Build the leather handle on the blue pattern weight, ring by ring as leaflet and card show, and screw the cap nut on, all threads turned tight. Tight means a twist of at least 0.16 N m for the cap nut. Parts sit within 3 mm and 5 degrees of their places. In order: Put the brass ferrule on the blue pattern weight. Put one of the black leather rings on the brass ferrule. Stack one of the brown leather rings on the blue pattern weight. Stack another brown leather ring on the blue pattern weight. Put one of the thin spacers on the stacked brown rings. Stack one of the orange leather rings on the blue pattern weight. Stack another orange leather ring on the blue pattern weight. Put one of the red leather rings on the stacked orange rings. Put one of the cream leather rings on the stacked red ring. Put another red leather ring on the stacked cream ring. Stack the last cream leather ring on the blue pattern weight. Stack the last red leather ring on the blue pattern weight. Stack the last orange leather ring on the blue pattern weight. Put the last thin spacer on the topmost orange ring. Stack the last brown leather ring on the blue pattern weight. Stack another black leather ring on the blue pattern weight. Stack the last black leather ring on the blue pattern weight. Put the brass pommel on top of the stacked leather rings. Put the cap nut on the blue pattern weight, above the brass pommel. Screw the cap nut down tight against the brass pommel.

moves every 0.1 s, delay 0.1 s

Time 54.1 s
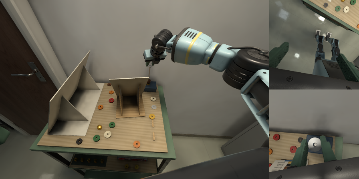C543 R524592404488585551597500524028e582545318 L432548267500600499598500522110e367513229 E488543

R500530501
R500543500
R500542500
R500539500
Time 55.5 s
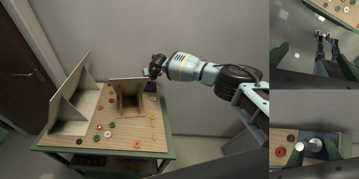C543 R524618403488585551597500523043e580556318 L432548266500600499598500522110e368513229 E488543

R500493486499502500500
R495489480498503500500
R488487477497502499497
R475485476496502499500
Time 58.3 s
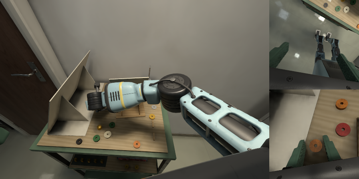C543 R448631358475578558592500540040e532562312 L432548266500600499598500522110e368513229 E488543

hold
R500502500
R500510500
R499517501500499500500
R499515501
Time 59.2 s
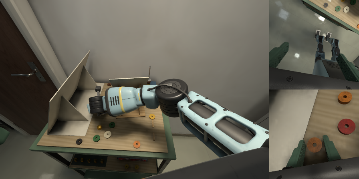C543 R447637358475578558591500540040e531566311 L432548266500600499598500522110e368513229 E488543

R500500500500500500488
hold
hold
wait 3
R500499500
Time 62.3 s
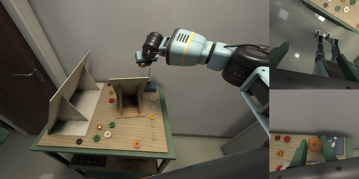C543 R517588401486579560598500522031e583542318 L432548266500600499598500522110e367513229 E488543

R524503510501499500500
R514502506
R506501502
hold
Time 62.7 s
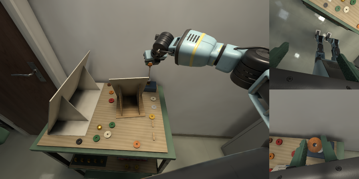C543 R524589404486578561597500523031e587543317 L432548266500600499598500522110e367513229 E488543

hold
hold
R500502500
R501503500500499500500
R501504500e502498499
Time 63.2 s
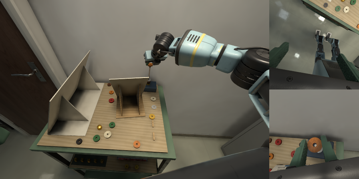C543 R524590404486578561597499524031e587543317 L432548266500600499598500522110e368513229 E488543

R500505500
R499506500
R500509500
R500518500
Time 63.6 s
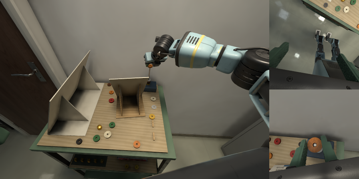C543 R524592404485578561597500524031e587544317 L432548266500600499598500522110e368513229 E488543

R500529500
R500537500
R500540500501500501500
R500539500
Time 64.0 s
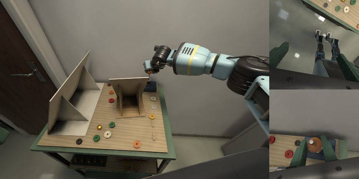C543 R524610403485578561597500524031e587551317 L432548266500600499598500522110e368513229 E488543

R500533500
R500520500
R500509500500500500513
hold
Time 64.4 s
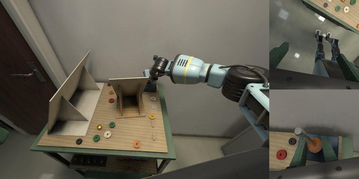C543 R524617404485577561597500524035e585556317 L432548266500600499598500522110e368513229 E488543

hold
hold
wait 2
R501500490500497500500
R503500479500493500500e521494494
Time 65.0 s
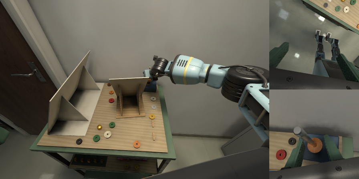C543 R524617402484578561597500526044e587556316 L432548266500600499598500522110e368513229 E488543

R506500467500489500500
R507499459500486500500
R507502453499484499500
R505502450499483499500
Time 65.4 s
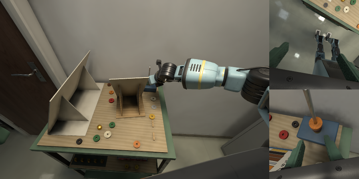C543 R527617385473578557590499544044e602554311 L432548267500600499598500522110e367513229 E488543

R500503449498482500500e530495483
R495504448498482499500e524495485
R491505448498483499500e518497488
R488506448498483498500e513499491
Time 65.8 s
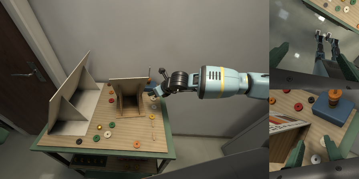C543 R526618362460579546575500566044e614552304 L432548266500600499598500522110e367513229 E488543

R485507449498483498500e508500494
R482507450498483498500e503501497
R481509451498482498500e499501500
R481511451498482498500e496503503
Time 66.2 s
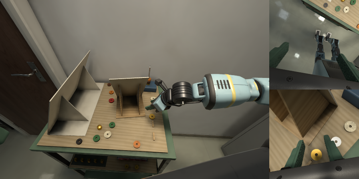C543 R519622340452581533556499583044e615553302 L432548266500600499598500522110e368513229 E488543

R480510452498483498500e493504505
R480511452498483498500e490505507
R478511453499483498500e486506509
R479514454499483498500e483509511
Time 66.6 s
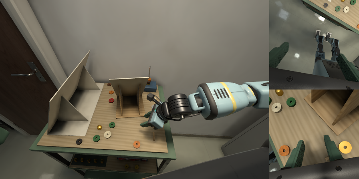C543 R510626319448583518533500595044e611555305 L432548266500600499598500522110e368513229 E488543

R481513458499485498500e482509511
R484512465499487498500e482510510
R487508475500490499500e486507507
R492506484500494500500e490504504
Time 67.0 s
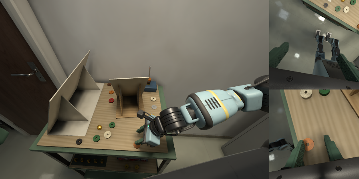C543 R503631304448585507513500599044e604559309 L432548266500600499598500522110e368513229 E488543

R497502492e496501502
R499501497e499501501
Re500501500
hold
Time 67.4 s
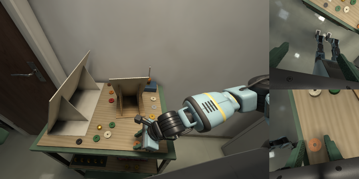C543 R502632301447585506511500599044e603560310 L432548266500600499598500522110e368513229 E488543

R500501500
R500509499
R500515499
R500513499
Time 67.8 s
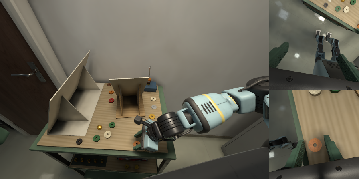C543 R502635301447585506511500599044e602562309 L432548266500600499598500522110e368513229 E488543

R500507500
R500503500
hold
hold
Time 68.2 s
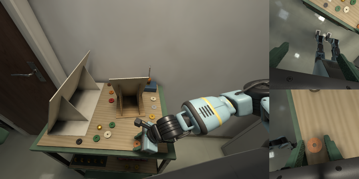C543 R502637301447585506511500599044e602564309 L432548266500600499598500522110e368513229 E488543

R500500500500500499484
hold
hold
hold
hold
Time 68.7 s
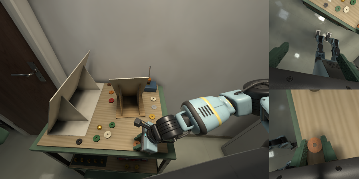C543 R502637301448585506511500599031e602564309 L432548266500600499598500522110e368513229 E488543

R500496501500500501496
R501492503
R505483509500503500500
R509475518500506500500
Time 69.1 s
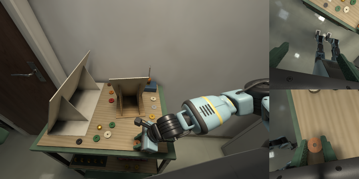C543 R502635302447585506512500599030e604561309 L432548266500600499598500522110e368513229 E488543

R515470529500510500500e517475493
R519468538500513500500e519474491
R521468543500515501500e519477489
R521471544500515501500
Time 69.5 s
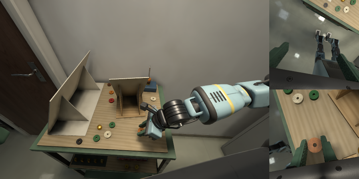C543 R509621316449585515528500596030e612551305 L432548266500600499598500522110e367513229 E488543

R521471545500515500500
R522472546500515500500
R522473546501515501500
R521475547501515501500e505487495
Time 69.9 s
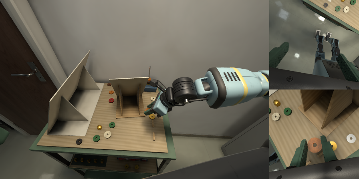C543 R518609336453584526549500587030e617545301 L432548266500600499598500522110e368513229 E488543

R519477549501515500500
R515477551501515500500
R510480552500515500500
R506480553500514499500
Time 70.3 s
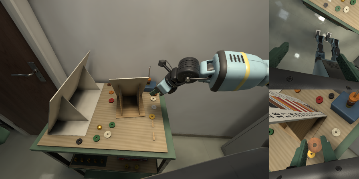C543 R526599358459583537568500574030e614541303 L432548267500600499598500522110e367513229 E488543

R502481554500514499500e474489517
R499483554500515500500e470489518
R496485554500514500500
R494488553500514499500
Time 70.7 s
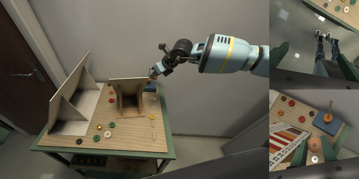C543 R526591381469584544582501557030e601537311 L432548266500600499598500522110e368513229 E488543

R494493548500513499500
R495499539500510499500
R497502527500507499500
R498502516501504500500
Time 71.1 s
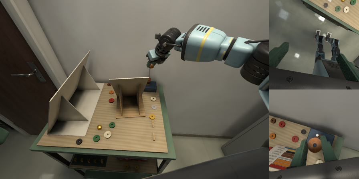C543 R524589401477585547590500543030e586538317 L432548266500600499598500522110e368513229 E488543

R499501507501502500500
hold
hold
R501502500
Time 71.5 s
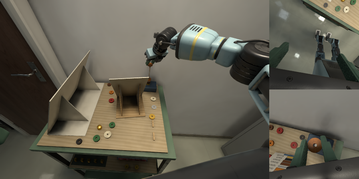C543 R523589403479585549592500540030e584539317 L432548266500600499598500522110e368513229 E488543

R501503501
R501505501
R500505500
R500506500
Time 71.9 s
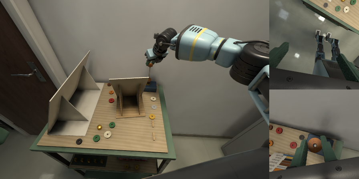C543 R524590404479585549591500540030e584539317 L432548266500600499598500522110e368513229 E488543

R500509500
R500517501
R500527500
R500536501
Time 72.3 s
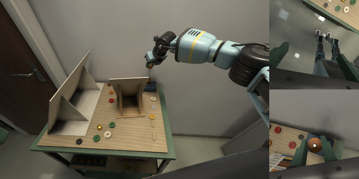C543 R524596404479585548591500540030e584543318 L432548266500600499598500522110e368513229 E488543

R500537501
R500535501e495514501
R500531501
R500519501
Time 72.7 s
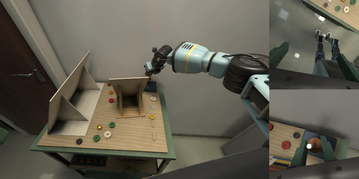C543 R524612404479585548591500540030e582550318 L432548266500600499598500522110e368513229 E488543

R500510501500500500514
hold
hold
hold
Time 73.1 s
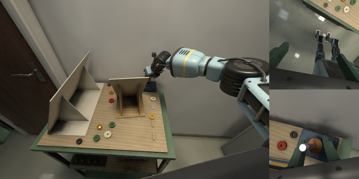C543 R524616404479585549592500540044e581551318 L432548267500600499598500522110e368513229 E488543

hold
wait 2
R502497494500503500500
R502494488501507500500
R499489483501511500500
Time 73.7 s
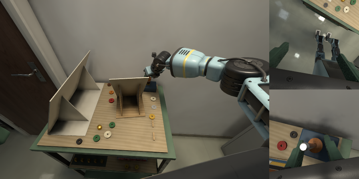C543 R524615402480585549593500537044e584549318 L432548267500600499598500522110e368513229 E488543

R493486480501513501504
R482484479501515501500
R470484479500516500500
R459485482501515500500
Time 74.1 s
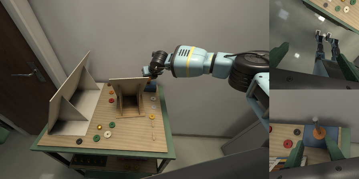C543 R519608394490584554598500518048e581543318 L432548267500600499598500522110e367513229 E488543

R454488486501513500500e457491506
R451489489501511500500e451493504
R451490491501510500500e447497502
R450493492500510500500e445501498
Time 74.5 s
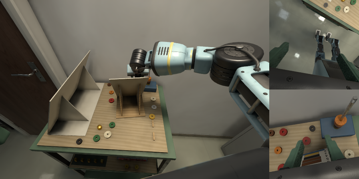C543 R499603388501583556600500499048e561541320 L432548267500600499598500522110e368513229 E488543

R450494493500510500500e442503493
R450494492501509500500
R451495491502509500500
R455501487503509499500
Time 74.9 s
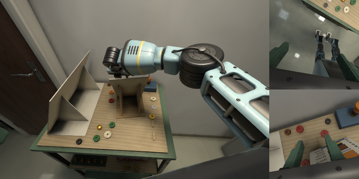C543 R477600384509582556599500484048e535543315 L432548266500600499598500522110e368513229 E488543

R460504484505507499500
R469509480508505498500
R479514478510503497500
R488522477510501497500
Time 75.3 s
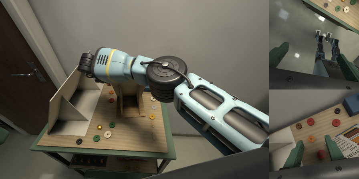C543 R461604375518575563597499474048e519548307 L432548266500600499598500522110e368513229 E488543

R495528479510500498500
R501535486507499499500
R506540494504499499500
R508540502501499499500
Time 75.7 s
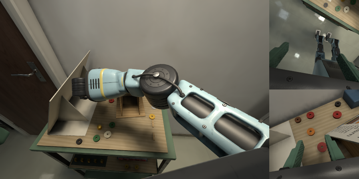C543 R460616369519568571597500474048e519555306 L432548266500600499598500522110e368513229 E488543

R508537506498499500500
R506527507
R504517505498500501500
R501508502
